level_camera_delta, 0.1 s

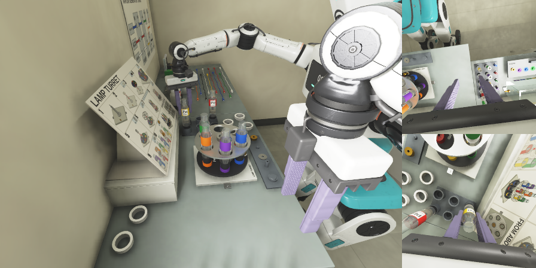R -94 421 783, 0 100 0, -94 0 -33, 37. L 154 301 198, 0 100 0, 8 0 -100, 60. Base. Camera 547, -3 58 81, 100 5 0

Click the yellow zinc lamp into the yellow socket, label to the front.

R500500499500500500490 L500500500 B500500500
